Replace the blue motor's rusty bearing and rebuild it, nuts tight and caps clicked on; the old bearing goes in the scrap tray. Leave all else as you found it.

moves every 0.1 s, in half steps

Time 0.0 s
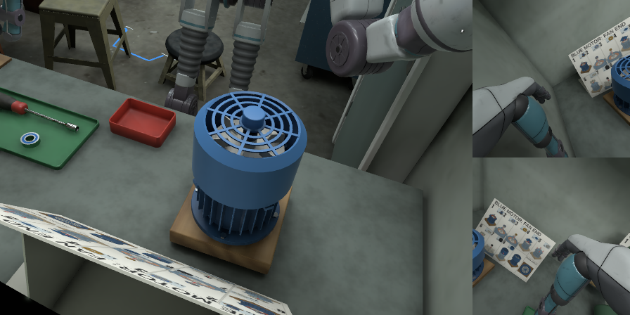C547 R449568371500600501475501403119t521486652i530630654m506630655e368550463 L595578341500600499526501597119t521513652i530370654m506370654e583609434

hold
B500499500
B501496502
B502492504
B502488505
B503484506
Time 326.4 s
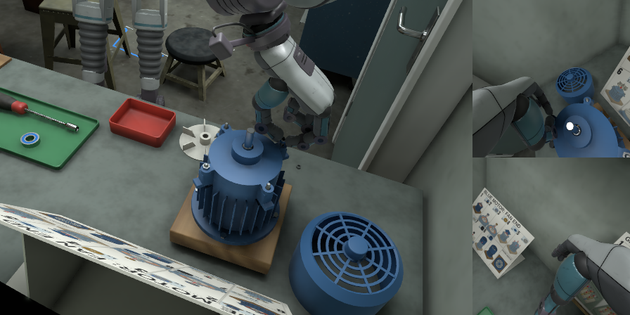C547 R408568360500600501496501400119t521486652i530630654m506630655e309550432 L535612362493600501403493523000t524454633i528430636m509444579e583551458

L497496500500496500500
L498496501500496500500
L498492501500494500500
L498490501500492500500t502494497i501507496
L500488500500492500500t501496498i500505498
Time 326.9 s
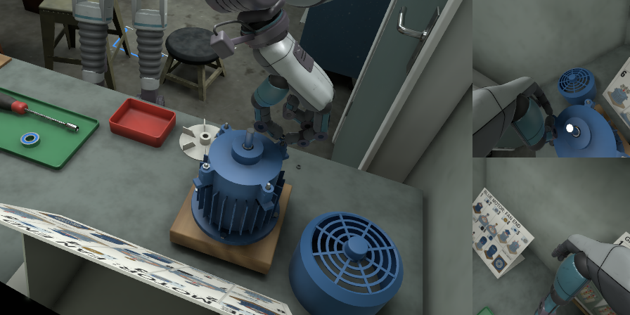C547 R408568360500600501496501400119t521486652i530630654m506630655e309550432 L535610362493600501402493518000t524454633i528430636m509444579e582551457

L500490500t501497498i500504498
L499494498501498502500m500500501
L500498500
Lm500500502
hold
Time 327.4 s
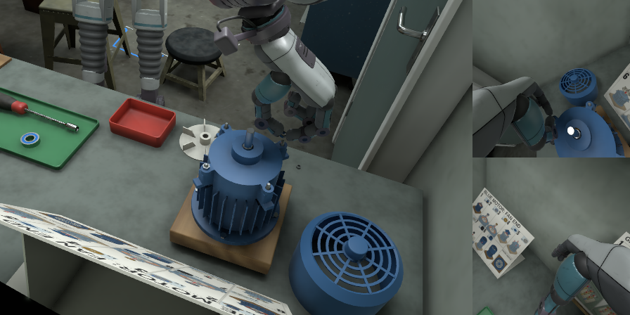C547 R408568360500600501496501400119t521486652i530630654m506630655e309550432 L535609362492600501401492515000t524455633i527430636m509444580e582551457

hold
L503484500499504498500
L506468501499508498500
L519470506500512500500
L534490513502518499500
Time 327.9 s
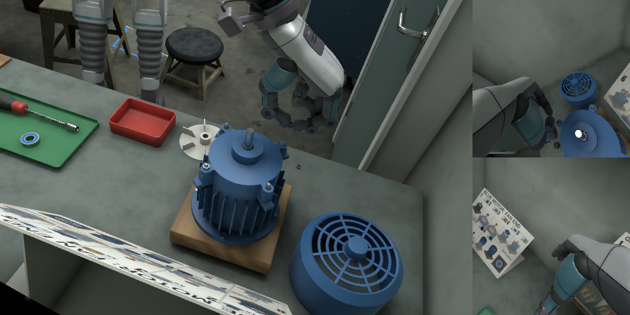C547 R408568360500600501496501400119t521486652i530630654m506630655e309550432 L538604363494600501403493522000t524455633i527430636m509444581e584548459

L548522515500532497500
L557552518499546498500e545476573
L557576518497556500500e547474582
L549584517497564500500t501495498i501505497m500500499
L539590514494568499500
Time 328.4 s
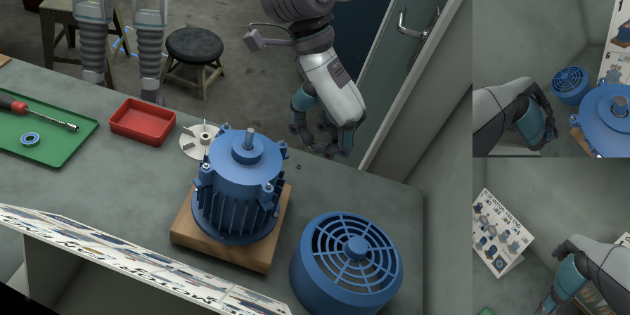C547 R408568360500600501496501400119t521486652i530630654m506630655e309551432 L552621367498600504425496566000t525455633i527430636m509444580e594543476

L533594511494568499500t500494497i501506497m500500498
L524598510494566499500t500493497i501507497
L517600507494562502500t501492496i502507496
L514598505494552502500
L510590503494540502500i501508496
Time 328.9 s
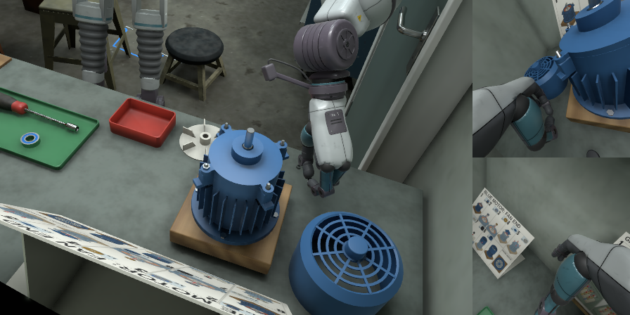C547 R408568360500600501496501400119t521486652i530630654m506630655e309551432 L557647369501600501470499596000t524455633i528430636m509444579e597544487

L504572502497524502500t501492496i501508496e495514496
L500556503497510502500e494514492
L497536500
L500528503
L502510499
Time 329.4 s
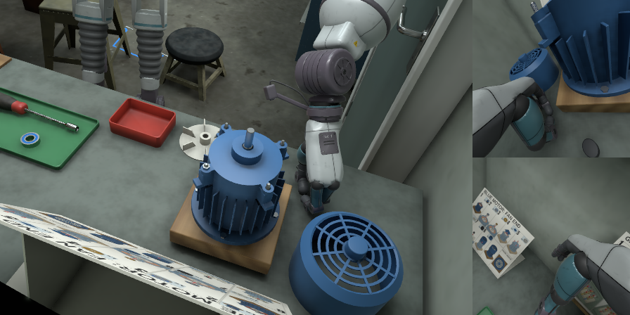C547 R408568360500600501496501400119t521486652i530630654m506630655e309551432 L557658369500600500478500598000t524455633i528430636m509444579e596547486

L500506500500500500500
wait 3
L500504500t501496498i501504498
L500502500t500499500i500500501
L500500500t500501500i500499500
hold
Lt500502500i500498500
Lt500504500i499495500m500501504
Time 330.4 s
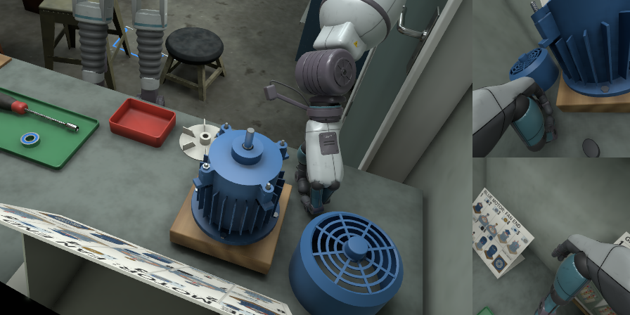C547 R408568360500600501496501400119t521486652i530630654m506630655e309550432 L557658369500600500478500598000t524456633i528429636m509444579e596547486

Lt500503500m500500507
Lt500501500m500500507
Lm500500507
Lm500501506
L500498500i500501499m500501505
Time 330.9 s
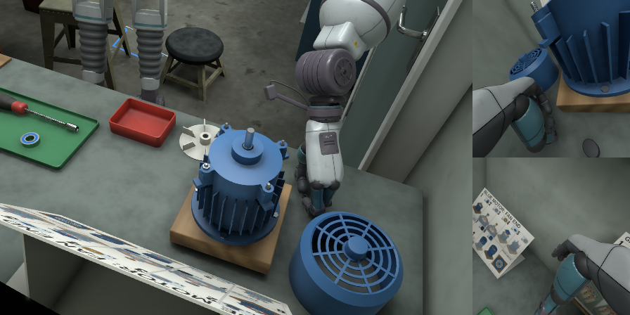C547 R408568360500600501496501400119t521486652i530630654m506630655e309550432 L557658369500600500478500598002t524458633i527425636m509445589e596547486

L500480500
L500458500500498500500
L497434500500490500500m500500501
L494418499500482500500
L488406497499474498500
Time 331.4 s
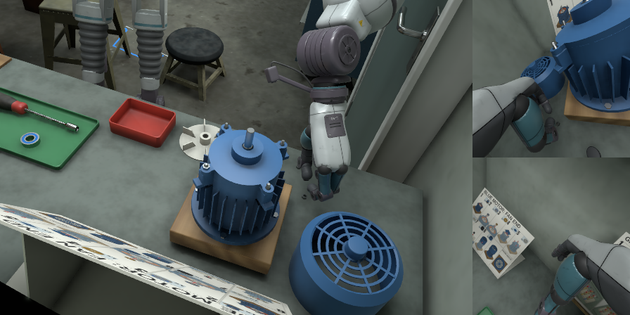C547 R408568360500600501496501400119t521486652i530630654m506630655e309550432 L557644369500600499471501596002t524458633i527426635m509446592e598543488

L483402493499468498500
L473402490499464498500m500500501e497486482
L467404489499460498500
L458406486500458497500
L451414483500456497500
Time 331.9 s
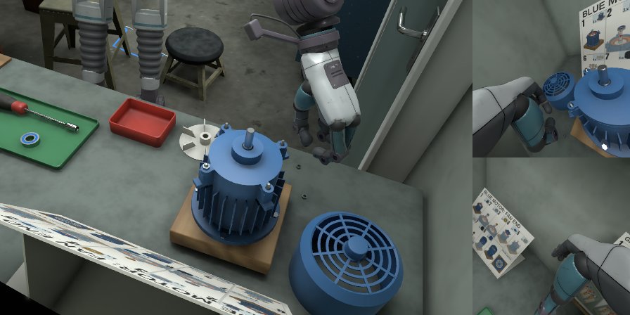C547 R408568360500600501496501400119t521486652i530630654m506630655e309550432 L550618367501600497440503580002t524458633i527426635m509446593e597540484

L440418479500454497500
L434422476500452497500e455524404
L426430472502452496500e443524390
L423440472501454494500e432526389
L434458476501464494500e439522408
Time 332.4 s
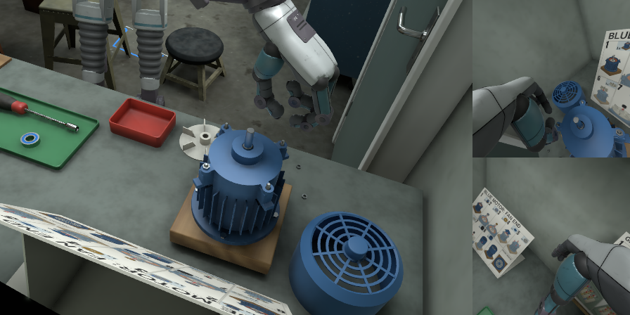C547 R408568360500600501496501400119t521486652i530630654m506630655e309550432 L532598360503600496412505547002t524458633i527426635m509446593e585546460

L448478483502476496500
L458488486503480498500
L458484486502482499500e460488445
L454490484500482497500e464448440
L446496480500480497500e458424432
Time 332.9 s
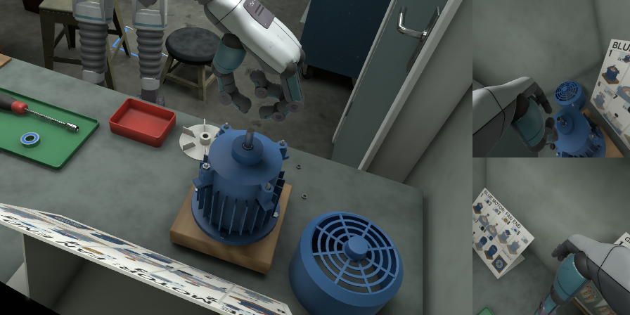C547 R408568360500600501496501400119t521486652i530630654m506630655e309550432 L520594356506600498404506529002t524458633i527426635m509446593e573544444

L439500477502476499500e447424427
L439508477502476499500e440440430
L440530479500476497500e436470438
L451548483499480498500e442492450
L470550489500484500500e461494466
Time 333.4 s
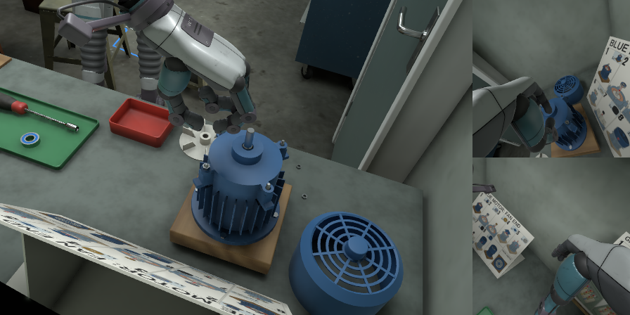C547 R408568360500600501496501400119t521486652i530630654m506630655e309550432 L504600351508600499401508508002t524458633i527426635m509446593e558532427

L489538495500490500500e479492481
hold
L501502502
L501500502
hold
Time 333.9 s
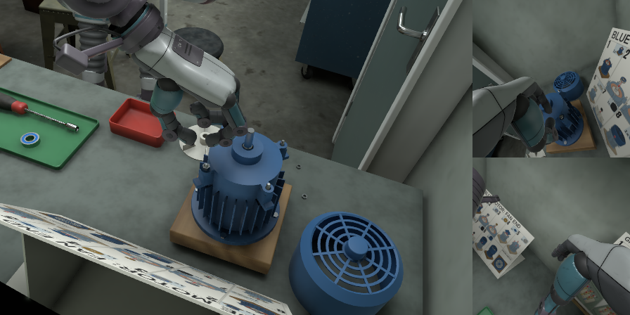C547 R408568360500600501496501400119t521486652i530630654m506630655e309550432 L503605351508600500400508503002t524458633i527426635m509446593e555531424

hold
hold
hold
hold
L502502496501516502500e508472504
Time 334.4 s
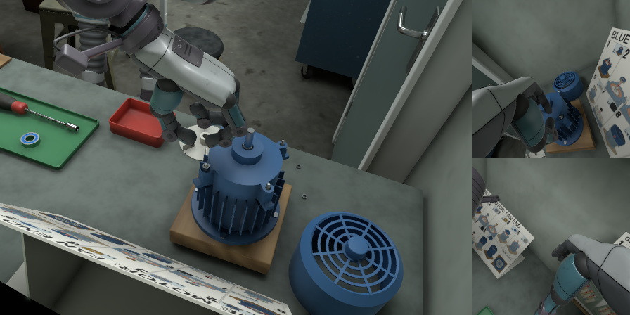C547 R408568360500600501496501400119t521486652i530630654m506630655e309550432 L503605350508600500400508505002t524458633i527426635m509446593e555531424

L505506494502536503500e522460514
L507508490501558504500e542466531
L510514490502576506500e559482548
L513512488503588508500e572498566
L513514488503594508500e577502575
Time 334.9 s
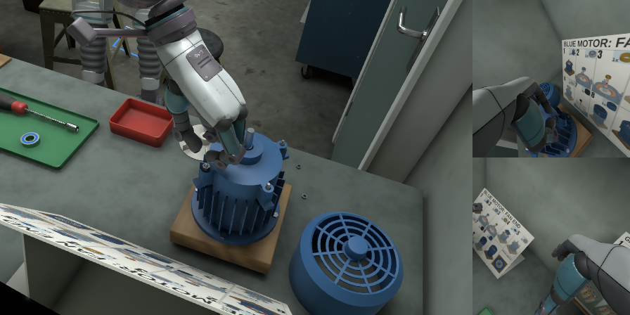C547 R408568360500600500496500400119t521486652i530630654m506630655e309550432 L505608347504600500423503564002t524458633i527426635m509446593e567524433

L510514490503596508500e572498576
L505512494505594506500e564494572
L502508496505592506500e553492563
L500508497505588506500e540492552
L502508496505580506500
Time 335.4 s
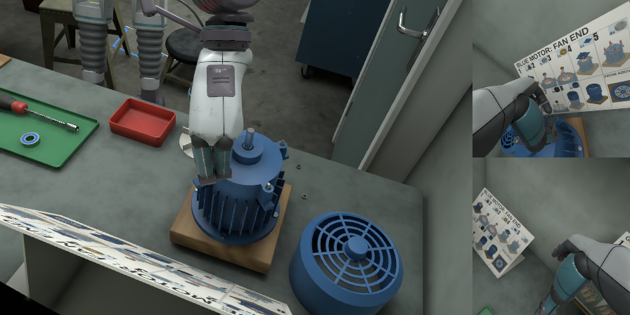C547 R408568360500600501496501400119t521486652i530630654m506630655e309551432 L505611346502600504498496600002t524458633i527426635m509446593e581523449

L502504496505570506500
L502514499504552505500
L502516496501530504500
L500512497500512503500
hold
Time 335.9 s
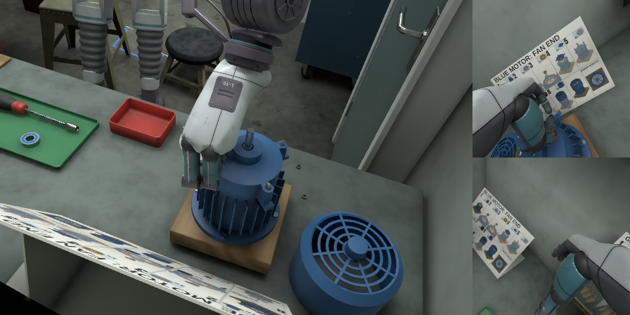C547 R408568360500600501496501400119t521486652i530630654m506630655e309550432 L506614345502600505530494595002t524458633i527426635m509446593e583523452

hold
hold
hold
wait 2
L500500503t500497500i500502500
L499500506502500499500t500495500i500504500
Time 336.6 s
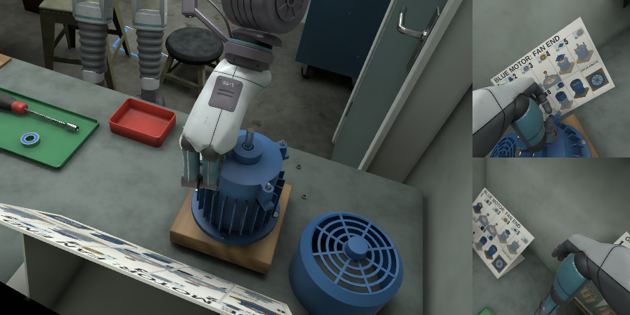C547 R408568360500600501496501400119t521486652i530630654m506630655e309550432 L506614346502600505530494595001t524458633i527426635m509446593e583523452

L499500506i500504500
Lt500496500i500504501
Lt500496500i500499500
Lt501497498i501504498m500500499
L501504502500494500500t502487492i503514492m500500497
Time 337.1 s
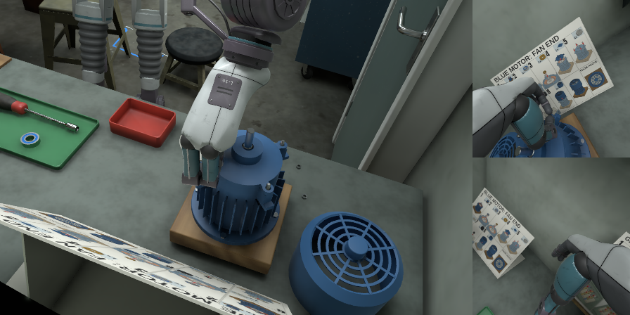C547 R408568360500600501496501400119t521486652i530630654m506630655e309550432 L506614346502600506530494595000t524453634i527428636m509446593e583523452

L500502500498484501500t504479486i505523486m500501496
L501502502497462500500t504476484i505525484m500500496
L500502503496440501500t505474483i505525483m500500496
L500502503494426499500m500500496
L500504503493418497500m500500496
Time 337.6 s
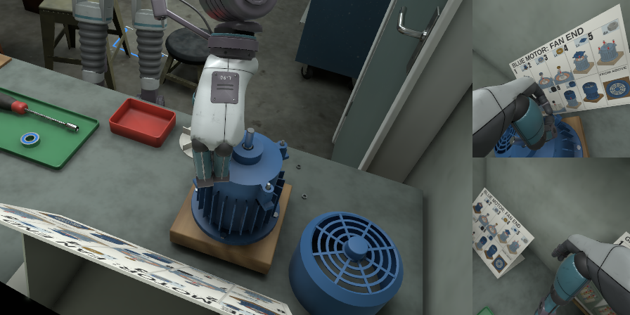C547 R408568360500600501496501400119t521486652i530630654m506630655e309550432 L506614346499600503489497599000t524453634i527429636m509446587e582526450

L500504503492414496500m500500496e462514451
L498502501494412495500
L498502501495410494500m500500496
L497502500494410492500e429518428
L497502500496412491500
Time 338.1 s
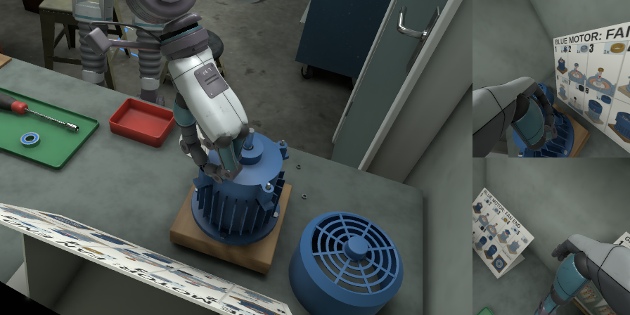C547 R408568360500600501496501400119t521486652i530630654m506630655e309550432 L505614347502600497420503560000t523453633i527429636m509446581e568530435

L497502500499416491500m500499498
L497502500500426493500e433524448
L497502500501444494500e448510459
L499502498502464496500e463498472
L499502498500484497500
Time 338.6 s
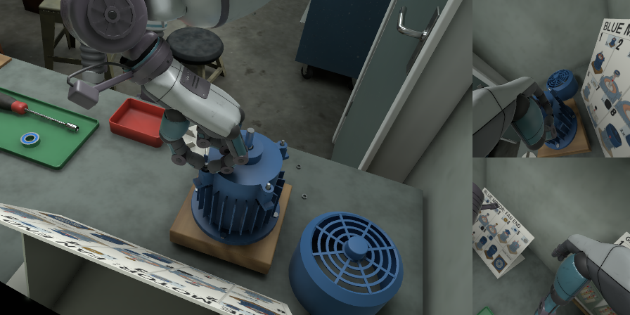C547 R408568360500600501496501400119t521486652i530630654m506630655e309550432 L505614346507600500400507505000t523453633i527429636m509445579e554534424

hold
L500502500
hold
Lt504484491i503517490
Lt501497499i501503499
